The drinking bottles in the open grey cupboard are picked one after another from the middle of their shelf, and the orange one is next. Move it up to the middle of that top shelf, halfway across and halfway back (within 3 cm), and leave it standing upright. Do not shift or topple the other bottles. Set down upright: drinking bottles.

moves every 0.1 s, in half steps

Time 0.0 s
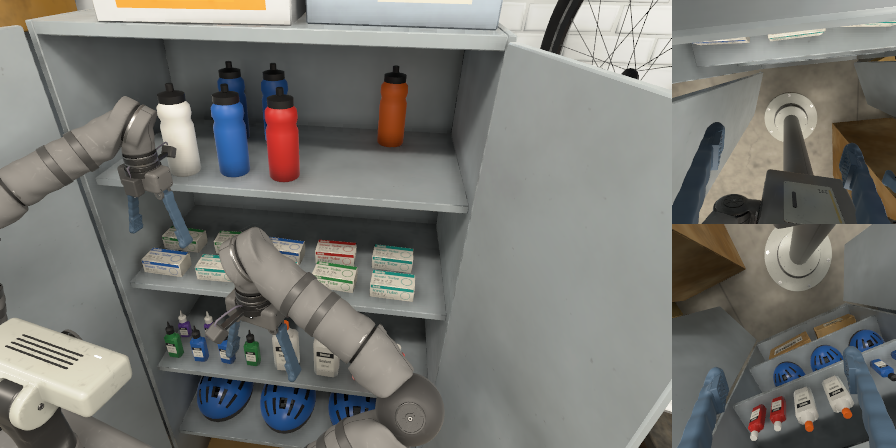C533 R466670388500600500408500539124e528641345 L404634444500600500592500461124e345603395

hold
E490500
E465500
E434500
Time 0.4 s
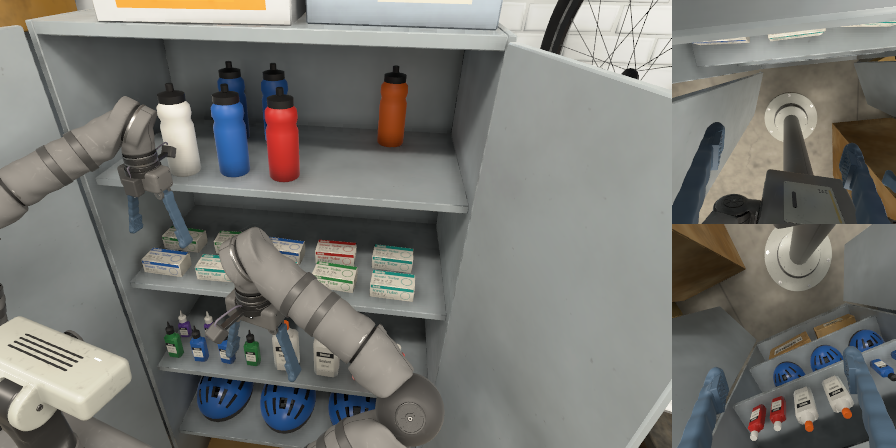C533 R466670388500600500408500539124e528641345 L404634444500600500592500461124e345603395

E411500
E408500
E427500
hold
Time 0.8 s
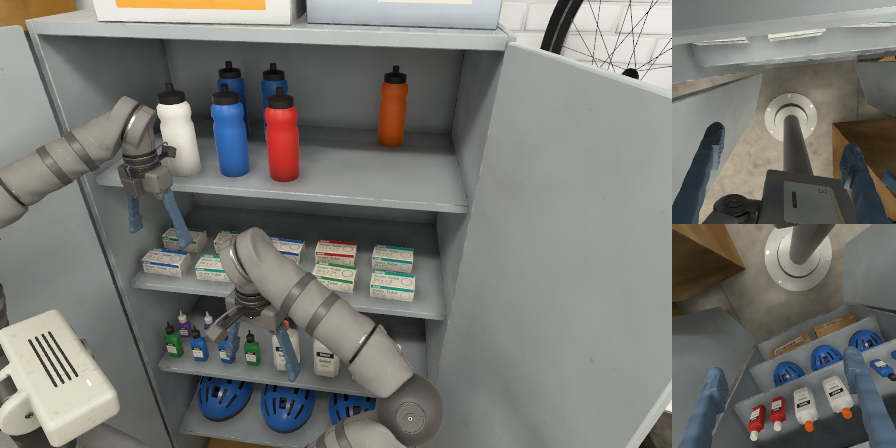C533 R466670388500600500408500539124e528641345 L404634444500600500592500461124e345603395

hold
hold
hold
hold
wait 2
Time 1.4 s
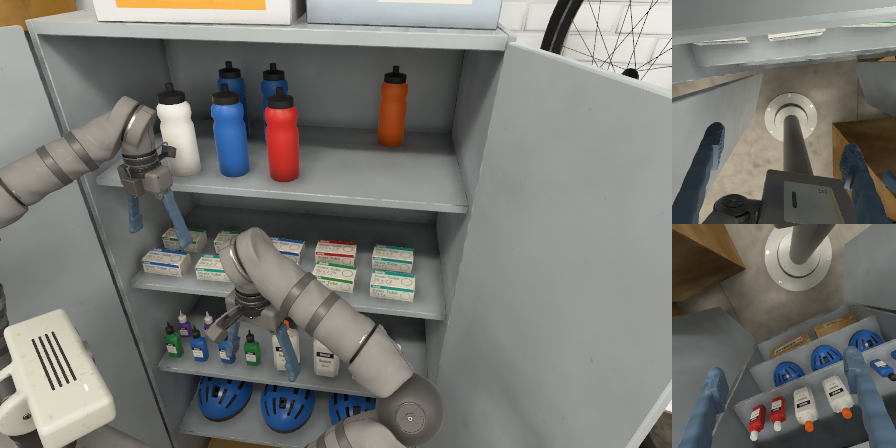C533 R466670388500600500408500539124e528641345 L404634444500600500592500461124e345603395

R497502506497502503500
R496504513495504506500e499500504
R491506527491508513500e498504511
R486508539487512520500e499514524
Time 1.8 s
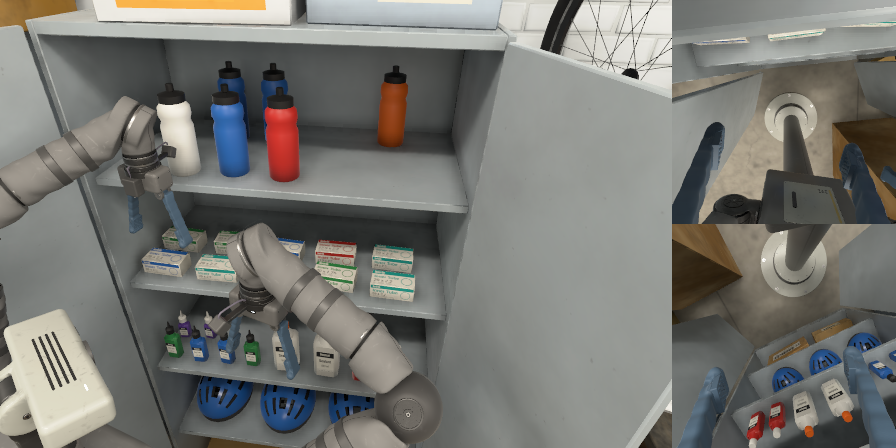C533 R465671391494600496409497542124e528641346 L404634444500600500592500461124e345603395

R482512552485518527500
R480514560486522530500
R477514566487524532500
R476514567488526533500
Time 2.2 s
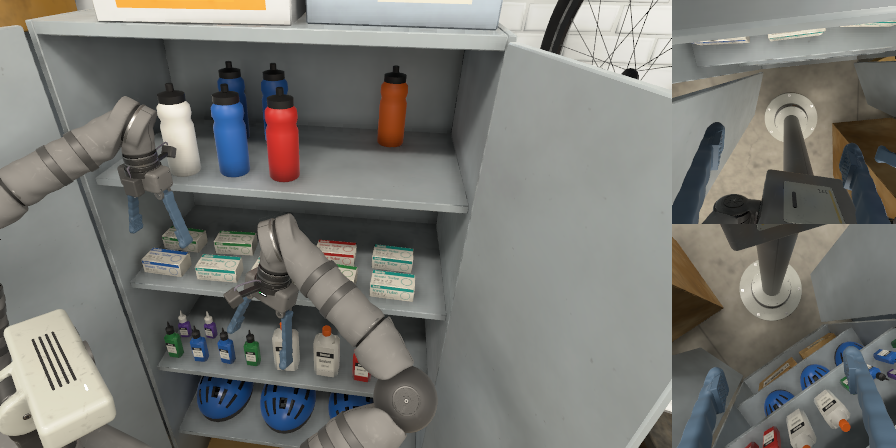C533 R461673402475596489418485555124e528647354 L404634444500600500592500461124e345603395

R476514567490528531500
R477514569493530531468
R477514569493530531500
R477512572493530531500
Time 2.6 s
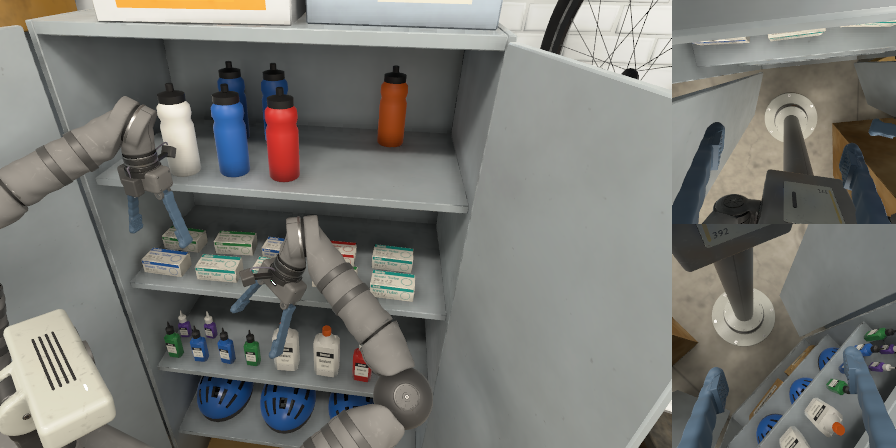C533 R456676415454588490434474570123e529657361 L404634444500600500592500461124e345603395

R479512573493530531500
R477512574493532531500
R477510577493530531500
R476508579490530531500
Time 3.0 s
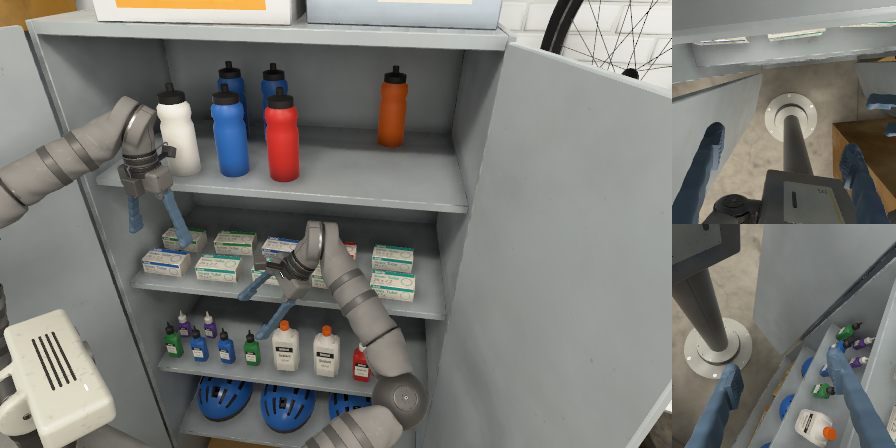C533 R452678429436577496454467583092e529667367 L404634444500600500592500461124e345603395

R476506584490528531500
R475504586487528532500
R474502590487526532500
R472498592484524532500
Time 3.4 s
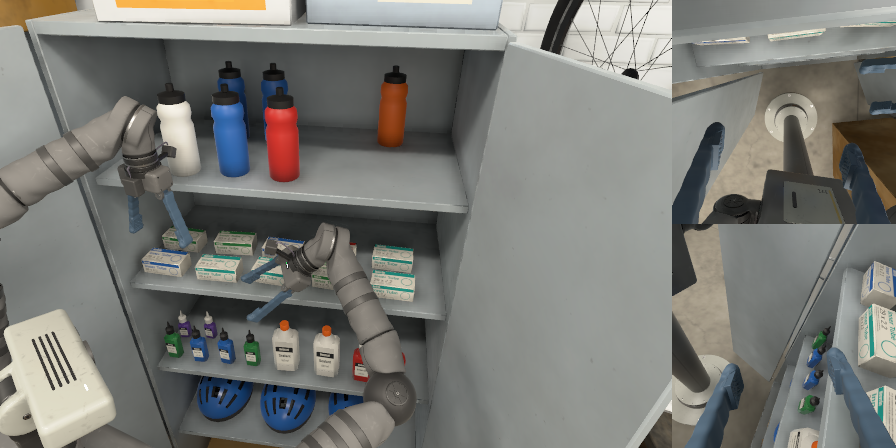C533 R447678445422563501476468592092e526675374 L404634444500600500592500461124e345603395

R471494596481522529500
R470492600478522526500
R470488603475524524500
R471488604472524518500
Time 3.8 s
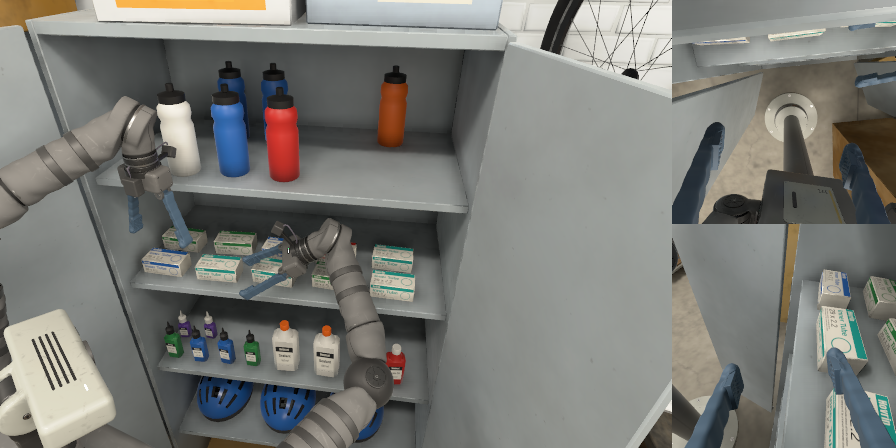C533 R442677463413550504493480598092e517679385 L404634444500600500592500461124e345603395

R475486597474524511500
R478486589475522507500
R483490571479520502500
R488492557484518499500
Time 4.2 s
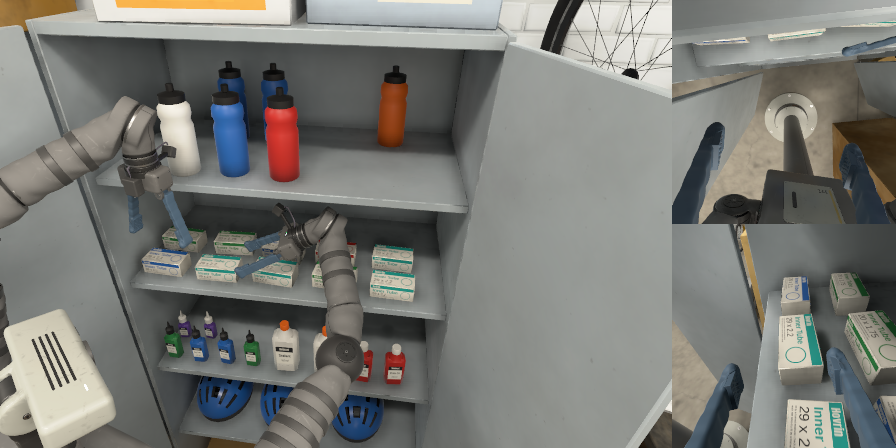C533 R438675478412547508507496600092e503675395 L404634444500600500592500461124e345603395

R493494537489514498500
R497496524491510497500
hold
R500500506
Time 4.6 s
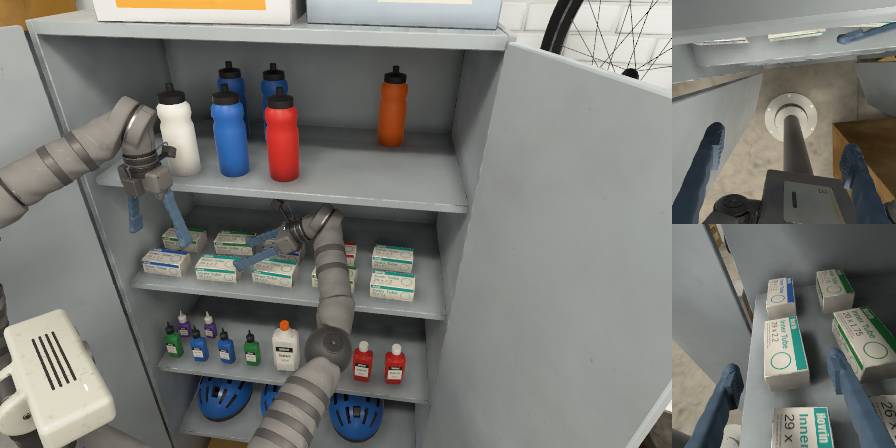C533 R437674482413548510512501599092e497671397 L404634444500600500592500461124e345603395

hold
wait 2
R494506500
R486514501
R475526501
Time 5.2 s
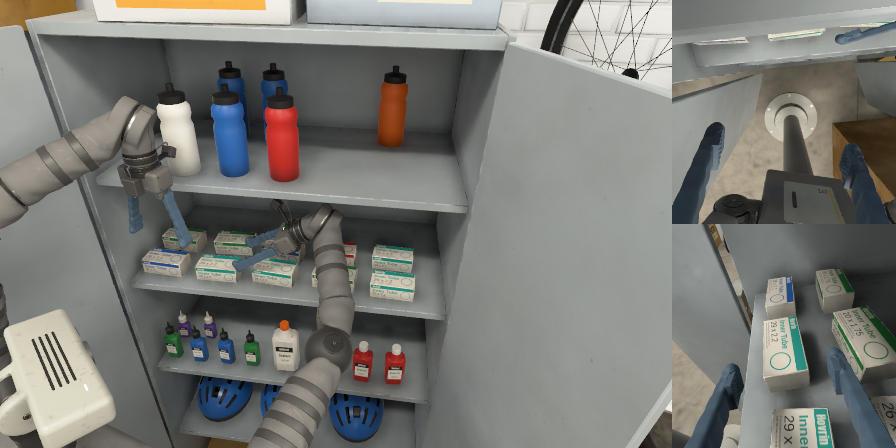C533 R436675483413549511512500599092e498672397 L404634444500600500592500461124e345603395

R468536503500498500488
R468540503
R470540502
R476536502
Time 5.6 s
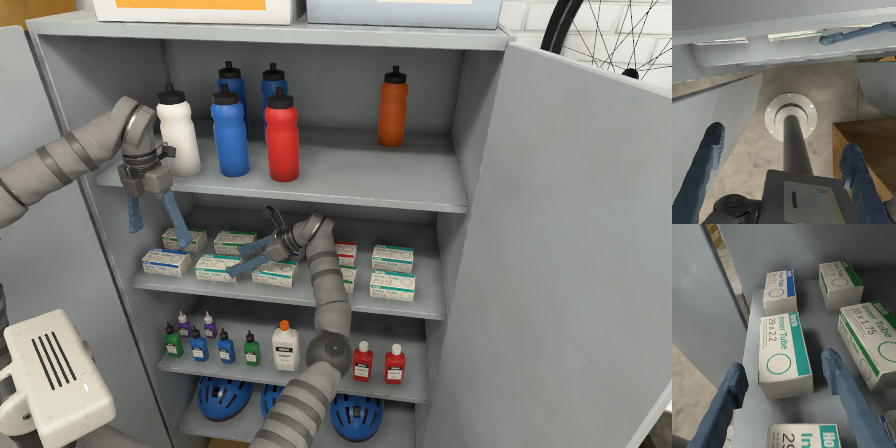C533 R431682483413549510511500599080e498677398 L404634444500600500592500461124e345603395

R482530502
R489522500
R494514500
hold
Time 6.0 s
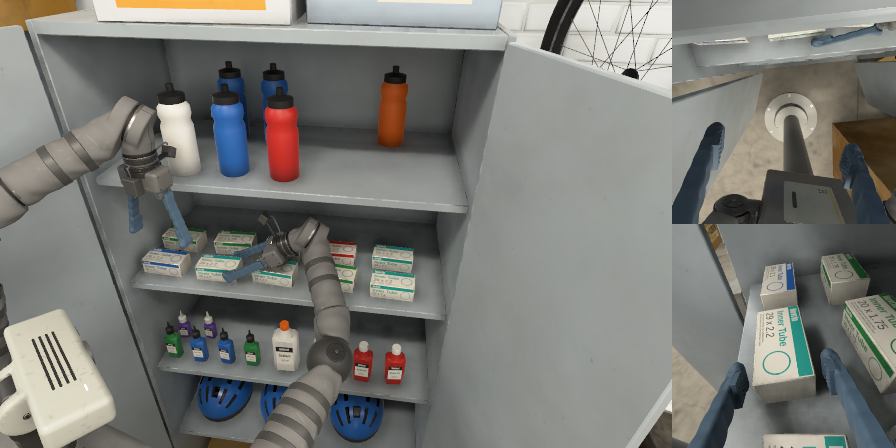C533 R428686483413549510511500599080e498680398 L404634444500600500592500461124e345603395

hold
hold
R500500500500500500476
hold
hold
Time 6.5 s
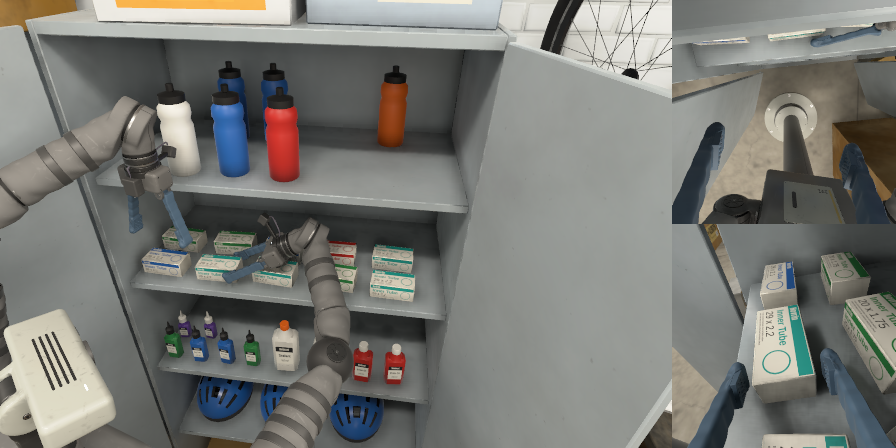C533 R428686483413549510511500599073e498681398 L404634444500600500592500461124e345603395

hold
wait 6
R500498500
R500492500
R500486500
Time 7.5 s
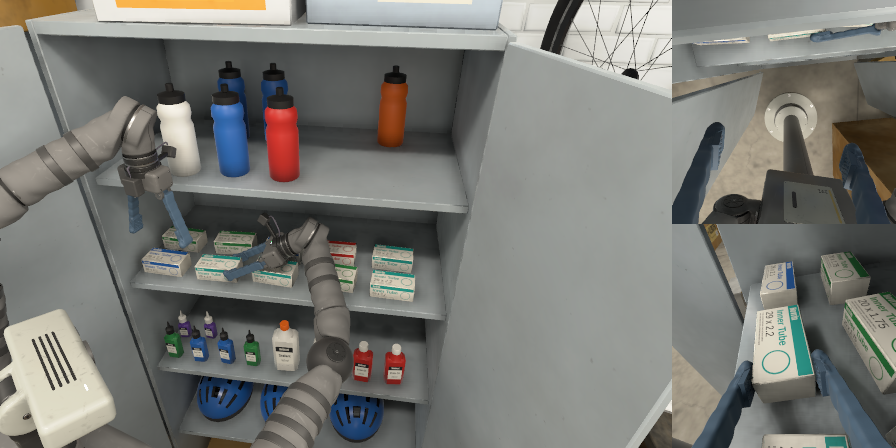C533 R428686483413549510511500599059e498680398 L404634444500600500592500461124e345603395

R500480500
R500482500
R500486500
hold
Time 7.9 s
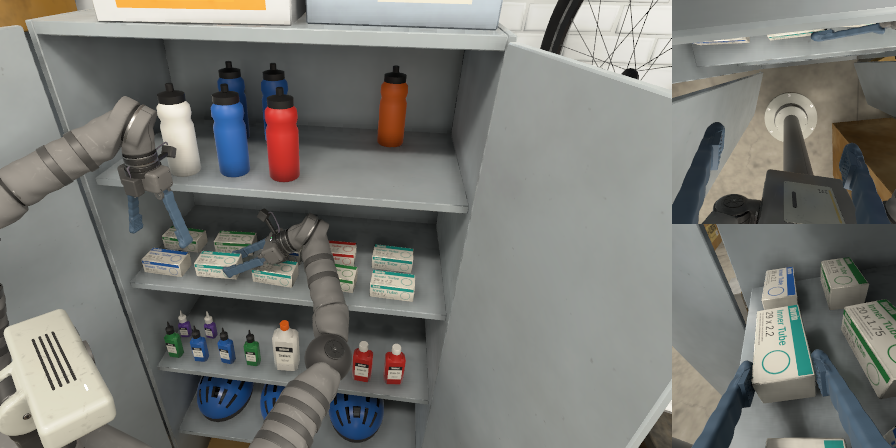C533 R428683483413549510511500599059e497678399 L404634444500600500592500461124e345603395

hold
hold
R500494494502504504500
R502486486503508506500
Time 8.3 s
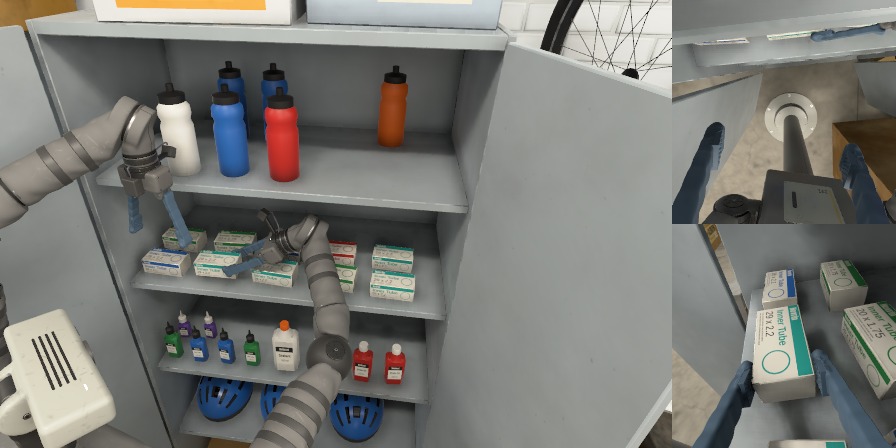C533 R428683483413548511513500599059e498678398 L404635444500600500592500461124e345603395

R507472469505514510500
R511456453506520514500
R515442434509528514500
R521432421512532511500
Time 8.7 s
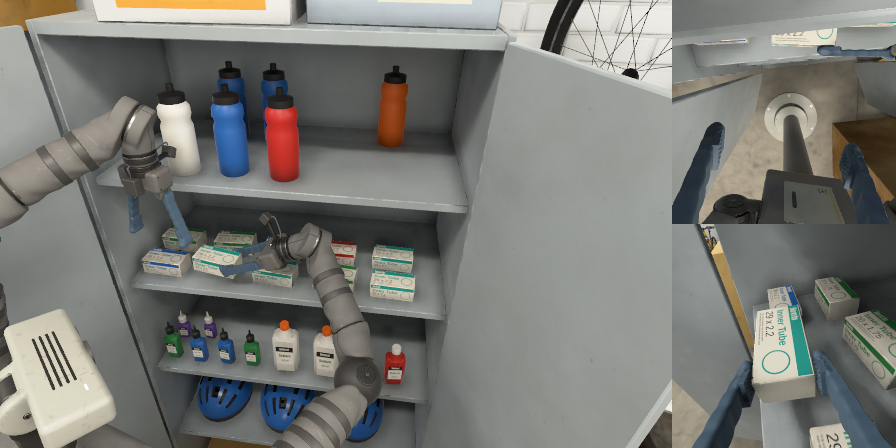C533 R430675474413541527528497596059e513684389 L404635444500600500592500461124e345603395

R525428414513534504500
R527428413513534498500
R528430414512532492500
R531432417512532487500
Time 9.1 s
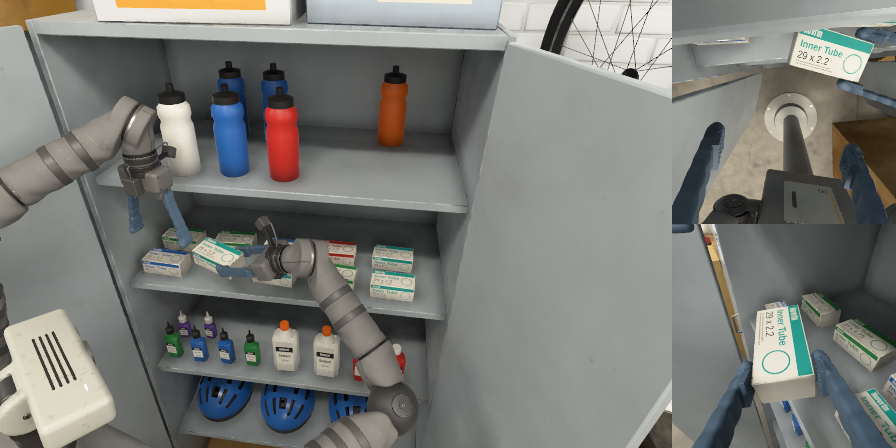C533 R435662458422540549548488587059e528682373 L404634444500600500592500461124e345603395

R535432424514532483500
R537432428513532480500
R541432432513530477500
R544432435512530476500
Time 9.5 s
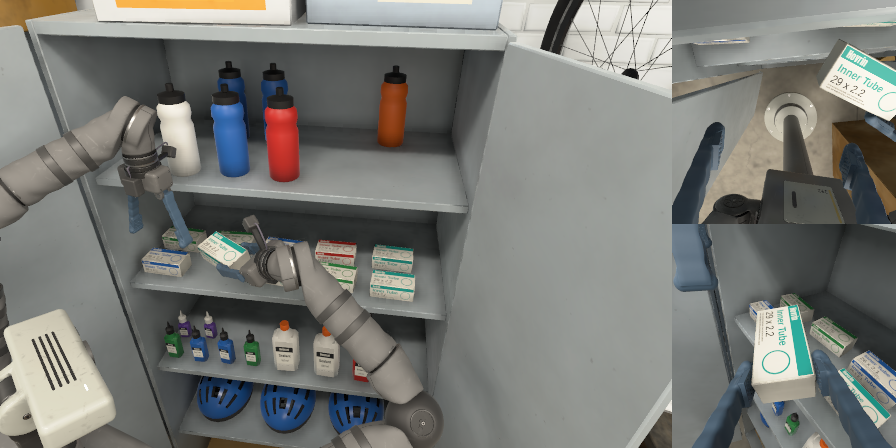C533 R443649445440544567562473574059e535668359 L404634444500600500592500461124e345603395

R549430439512530476500
R550430443512530476500
R552428447513530474500
R555426450513530474500
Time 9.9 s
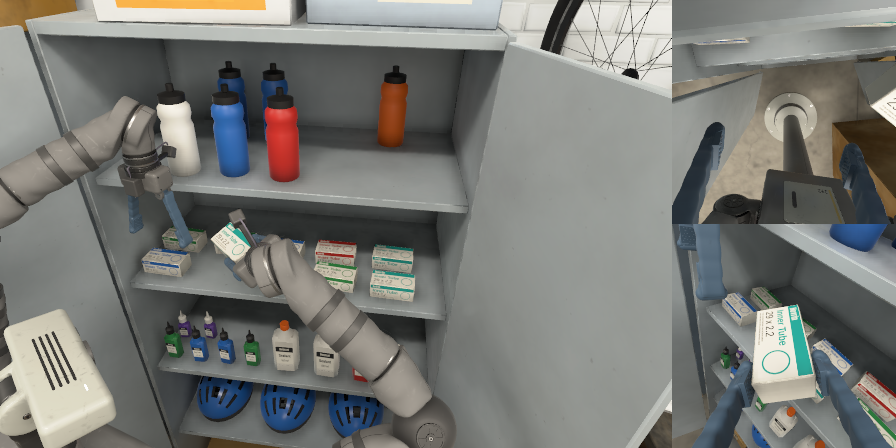C533 R452636435462547580569457558059e535655347 L404634444500600500592500461124e345603395

R558424453513532474500
R561422458513532474500
R565420465515532475500
R568418471515530475500
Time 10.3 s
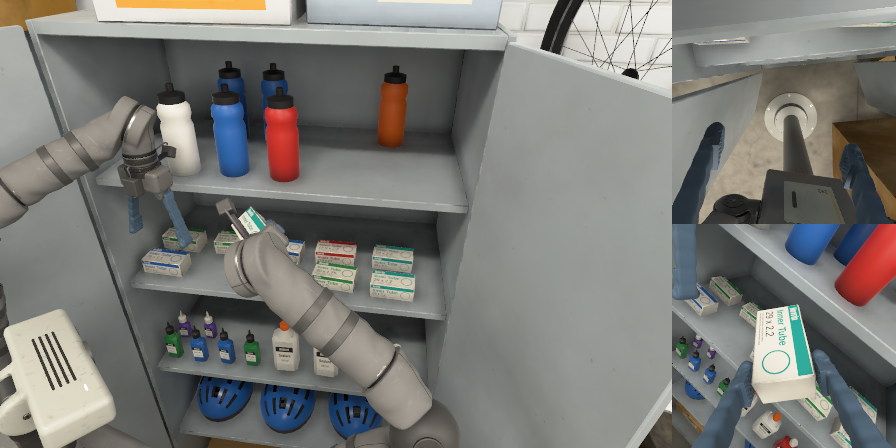C533 R463622427486544589571441540059e532643337 L404634444500600500592500461124e345603395

R573418478516530477500
R577418484518530478500
R582418497519530480500
R588420511519530480500
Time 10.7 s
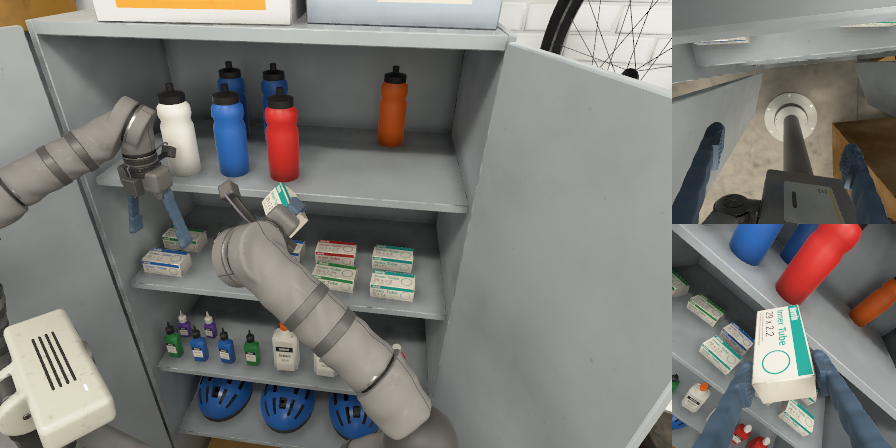C533 R478607425509534593567429520059e529636329 L404634444500600500592500461124e345603395

R593426526521528481500
R595432542519526482500
R597444557518522484500
R596456570516520485500
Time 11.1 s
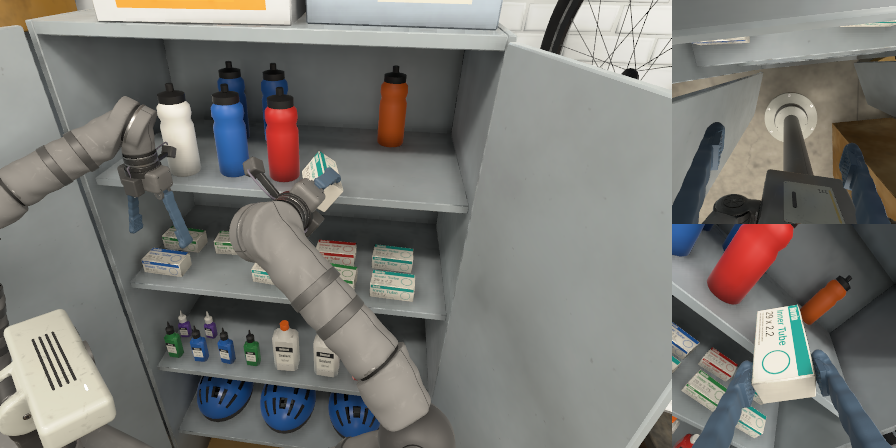C533 R495595433527522594561421502059e527634329 L404634444500600500592500461124e345603395

R593470582515518484500
R591478587512516484500
R587488592508512483500e497510541
R583494596506510481500e496510545
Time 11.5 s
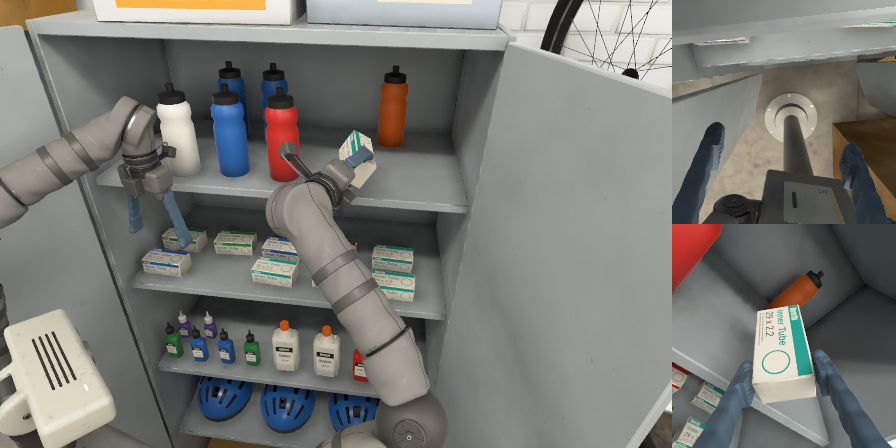C533 R512592449537514592552415491059e527635336 L404634444500600500592500461124e345603395

R580502599503510479500
R579506600501512476500
R576510601495512473500
R574512599493512472500
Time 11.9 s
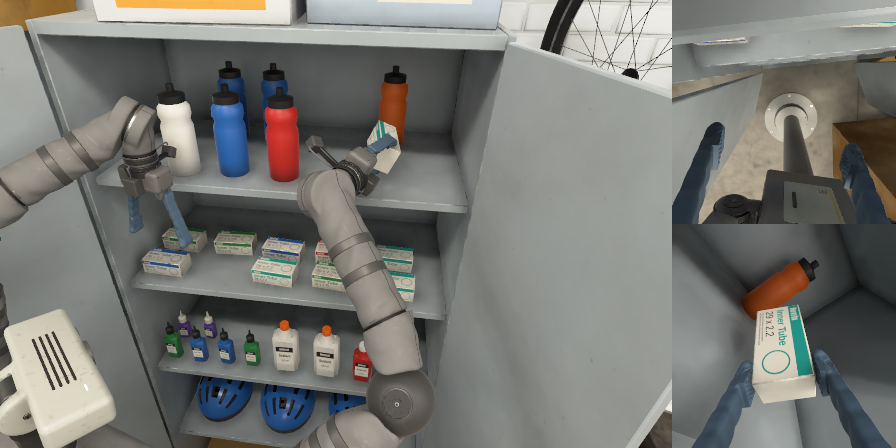C533 R527592467546509589538408489059e524636346 L404634444500600500592500461124e345603395

R571512597490512469500
R570510592490514466500
R562508583490514466500
R555508573489514468500
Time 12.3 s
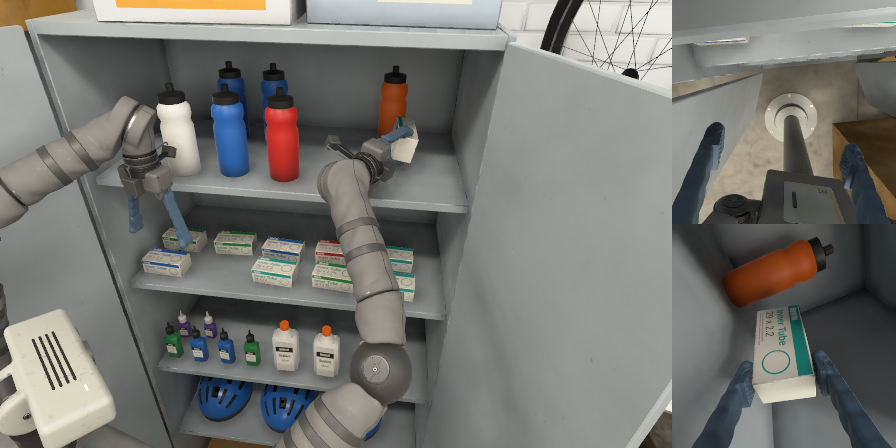C533 R539594483554504584518402494059e518637359 L404634444500600500592500461124e345603395

R542506558491512472500
R533504544494510478500
R521502530495506485500
R513500518498504490500
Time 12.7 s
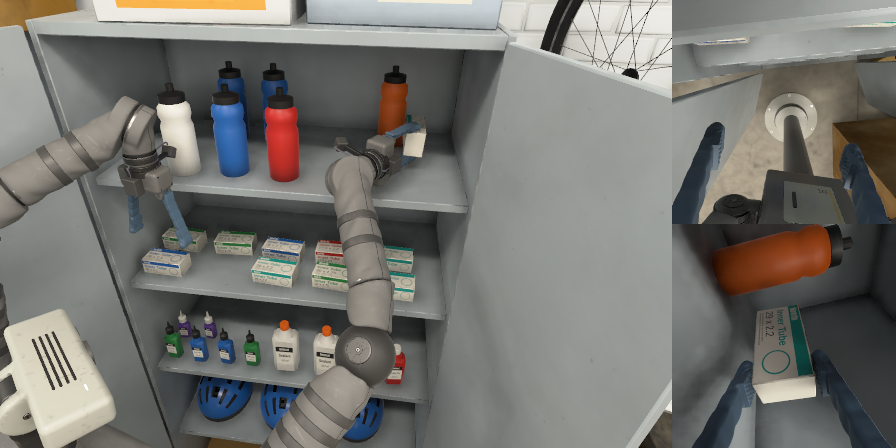C533 R545595491559501580505400498059e513637367 L404634444500600500592500461124e345603395

R505500510
R502500504500502497500
hold
hold
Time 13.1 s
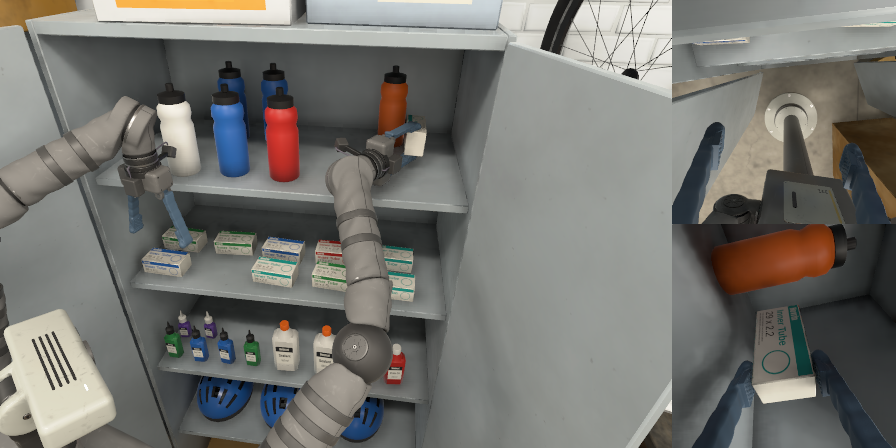C533 R546595492560500580503400498059e512638368 L404634444500600500592500461124e345603395

hold
R505500510
R511502521
R518506539501498499500
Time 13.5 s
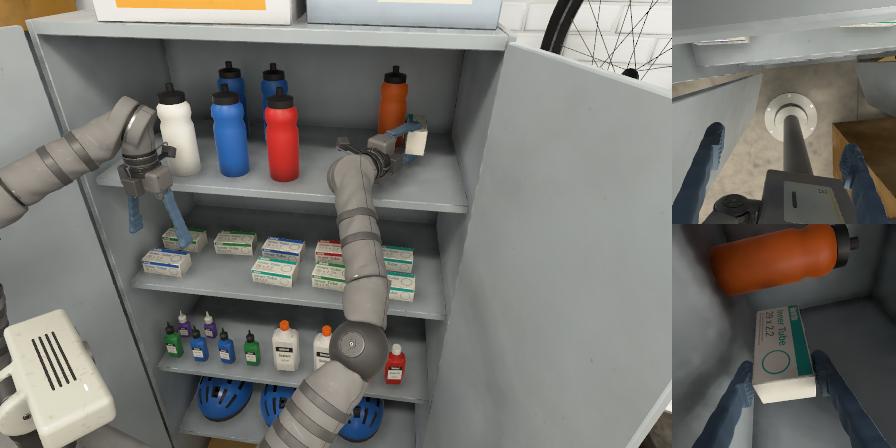C533 R547595494560500580503400498059e510638370 L404634444500600500592500461124e345603395

R522508550
R522512553501498499500
R519512550
R513510542
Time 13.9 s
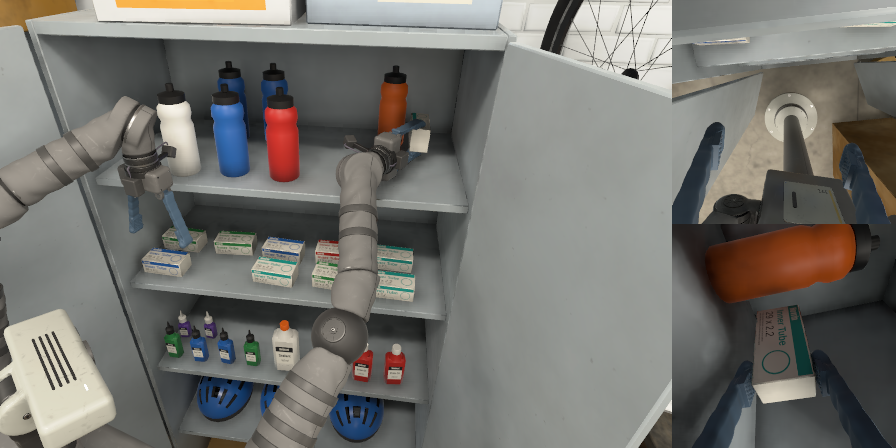C533 R551597504559500581503400498059e502641379 L404634444500600500592500461124e345603395

R506508535
R497508527500498500500
R492506520
R489502512
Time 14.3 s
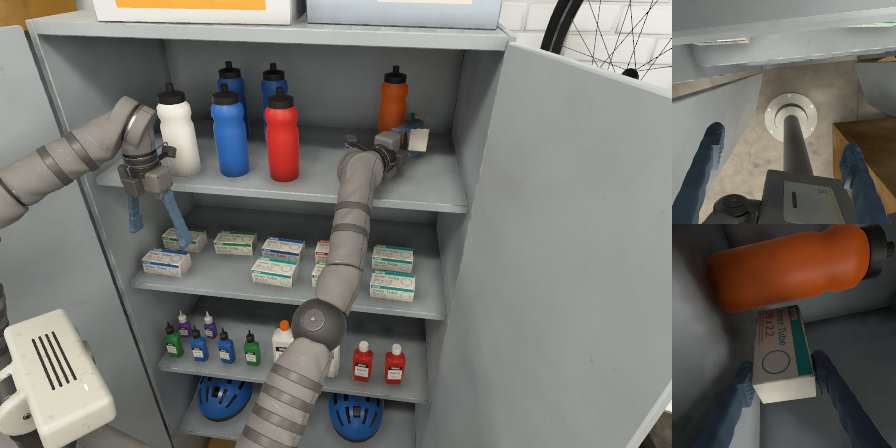C533 R550599509558500581503400498059e493642387 L404634444500600500592500461124e345603395

R486500509500498500500
R486498509501496499500
R485498510
R482500511500494500500
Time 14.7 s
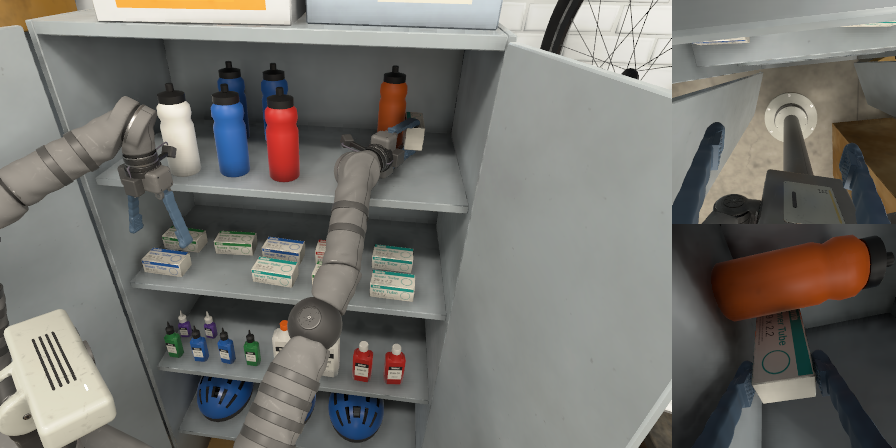C533 R548599510557500582502400498059e491642388 L404634444500600500592500461124e345603395

R479500511500494500500
R479498511501494501500
R479498511501494501500
R481500512500494500500
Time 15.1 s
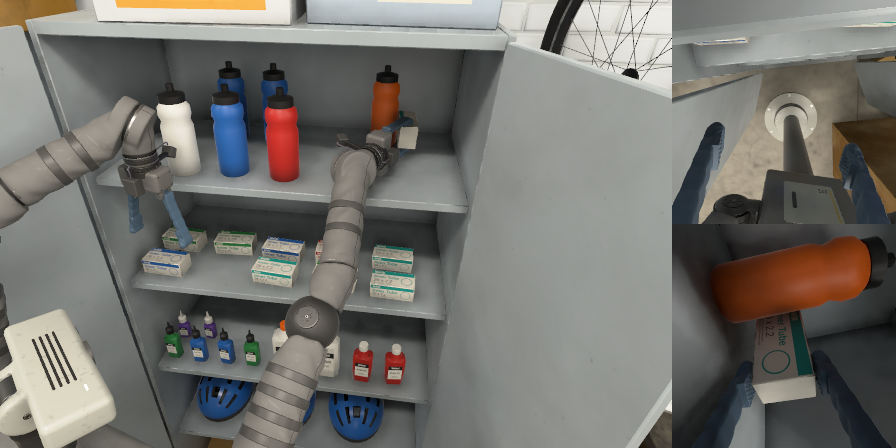C533 R544599512554500584503400498059e490642388 L404634444500600500592500461124e345603395

R485500508500494500500
hold
hold
hold
hold
